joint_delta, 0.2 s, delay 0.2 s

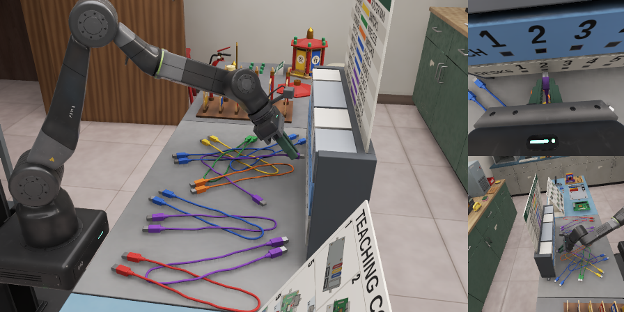R joints -21 34 77 -22 35 35, 711 129 68, 61 0 -79, 0 -100 0, 13. Torso joints 253. Base. Camera 699 -855 591, -13 87 -48, 99 14 0

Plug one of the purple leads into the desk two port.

R504512479507506490487
